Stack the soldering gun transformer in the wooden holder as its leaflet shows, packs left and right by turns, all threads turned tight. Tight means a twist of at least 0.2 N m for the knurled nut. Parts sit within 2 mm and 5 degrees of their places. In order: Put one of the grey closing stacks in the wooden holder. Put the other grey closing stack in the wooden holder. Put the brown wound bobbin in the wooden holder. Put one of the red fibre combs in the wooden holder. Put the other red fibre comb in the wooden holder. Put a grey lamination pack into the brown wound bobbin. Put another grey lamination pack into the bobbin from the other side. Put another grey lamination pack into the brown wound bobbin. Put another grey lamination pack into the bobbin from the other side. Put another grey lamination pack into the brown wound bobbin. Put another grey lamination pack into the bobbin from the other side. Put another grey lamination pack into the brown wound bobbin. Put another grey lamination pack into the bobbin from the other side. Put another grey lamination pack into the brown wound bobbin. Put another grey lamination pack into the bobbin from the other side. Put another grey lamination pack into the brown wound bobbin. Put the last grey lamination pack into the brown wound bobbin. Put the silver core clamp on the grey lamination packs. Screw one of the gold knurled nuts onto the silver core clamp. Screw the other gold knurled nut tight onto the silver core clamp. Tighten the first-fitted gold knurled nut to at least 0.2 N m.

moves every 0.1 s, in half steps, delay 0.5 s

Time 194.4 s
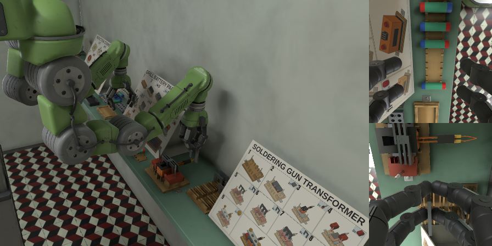C528 R510653500499600500585501553000t518495646i518508646m482507646r482490647e460617448 L435658587500600500414500448066t518541646i518459646m482459646r482541647e395622526

R487530502
R496510499
hold
hold
hold
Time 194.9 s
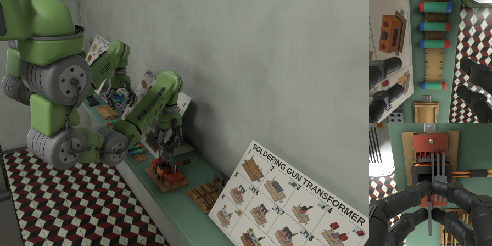C528 R492661504500600500585500553000t518495646i518508646m482507646r482490647e450626445 L435658587500600500414500448066t518541646i518459646m482459646r482541647e395622527

R500508497501498498500
R501516498502498494500
R503518500
R503516500503500497500e498510496
R503514500504500495500e495506493
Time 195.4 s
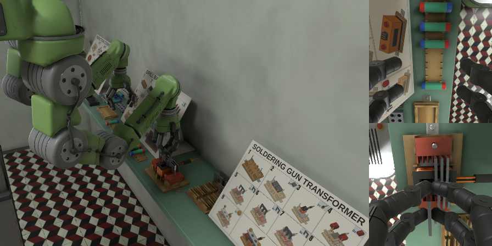C528 R491663504500600500585500553000t518495646i518508646m482507646r482490647e450627445 L435658587500600500414500448066t518541646i518459646m482459646r482541647e395622526

R501516498502500494500
R501514498
R501512498503500497500t500503499
R500512500
R500510497500500500500
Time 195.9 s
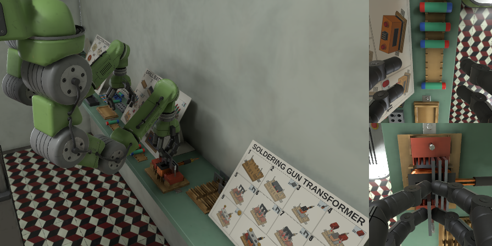C528 R492668505504600502585496553000t518495646i518508646m482507646r482490647e449631443 L435658587500600500414500448066t518541646i518459646m482459646r482541647e395622526

R500508497497500503500i500496499
R500506497496500507500
R500502497
hold
hold
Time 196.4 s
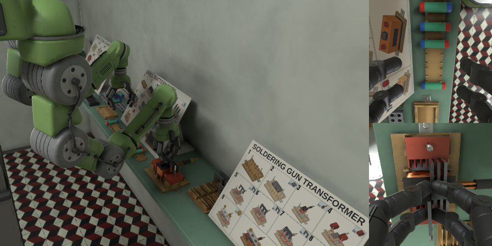C528 R492671505506600503584493553000t518495646i518508646m482507646r482490647e448633442 L435658587500600500414500448066t518541646i518459646m482459646r482541647e395622526

hold
Rt500501499i500497499m500496498r500505498
Rt500497499i500501499m500500499r500502499
Rt500492500i500505500m500505500r500498500
Rt500492501i500506501m500506500r500497500
Rt500494501i500505501m500506500r500496500
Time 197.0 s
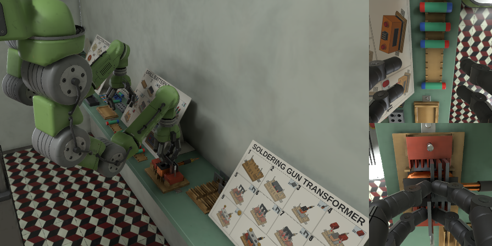C528 R493672505502600502585497553000t518495646i518508646m482507646r482490647e449633443 L435658587500600500414500448066t518541646i518459646m482459646r482541647e395622526

Rm500503500r500498500
R500496497i500501500
R505472494t500501500i500499500
R516450488500500497500t500501500i500499500
R543448469498500490500
